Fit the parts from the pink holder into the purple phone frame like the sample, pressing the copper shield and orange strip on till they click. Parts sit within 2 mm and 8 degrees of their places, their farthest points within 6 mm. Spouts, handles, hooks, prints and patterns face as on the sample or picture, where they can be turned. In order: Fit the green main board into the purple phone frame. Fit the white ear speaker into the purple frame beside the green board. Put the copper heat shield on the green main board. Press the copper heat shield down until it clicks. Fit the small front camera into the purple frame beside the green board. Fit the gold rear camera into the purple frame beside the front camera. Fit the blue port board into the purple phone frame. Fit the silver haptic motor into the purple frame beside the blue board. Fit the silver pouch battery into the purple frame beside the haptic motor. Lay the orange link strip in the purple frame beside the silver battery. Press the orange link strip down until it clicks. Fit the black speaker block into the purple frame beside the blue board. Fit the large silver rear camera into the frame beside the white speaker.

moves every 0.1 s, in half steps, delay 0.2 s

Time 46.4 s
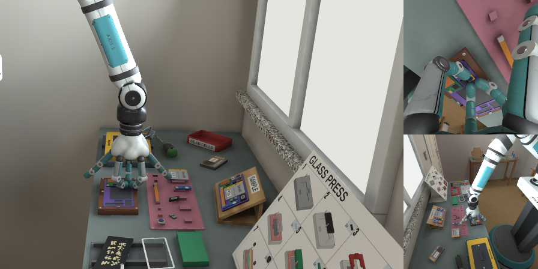C520 R462652560500600500515500401014t500485633i609464632m509512633r491512633l390464632e413500553

R522480503t500496500m502503500r498503500
R542480506500498500500i501500499l498499498
R567486509500494500500
R587494512500492500500
R595498513500492500500l500500499
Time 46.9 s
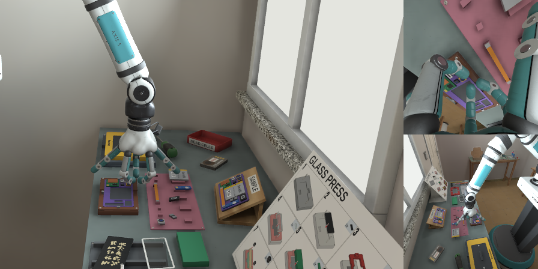C520 R471648562500600500517500402021t500481633i612463630m511515633r489515633l387463629e414501553

R597498515502492500500l501500500
R587498514502494498500
R571500510500494498500l499500500
R546502506
R522502503
